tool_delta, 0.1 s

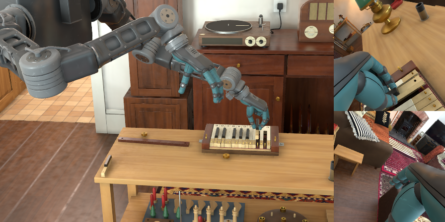R 71 553 1427, 0 100 0, 86 0 -50, 96, tips 15 -12 123, 21 106 124, 4 106 125, -13 107 122. L 321 923 1999, 3 100 6, -98 2 17, 7, tips 15 -36 125, 23 -58 125, 6 -58 125, -10 -43 56. Base. Camera 1019, -2 39 92, 100 4 0

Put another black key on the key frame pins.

R500500500 L500499511501500500493t501487496i500507497m500506497r500500500
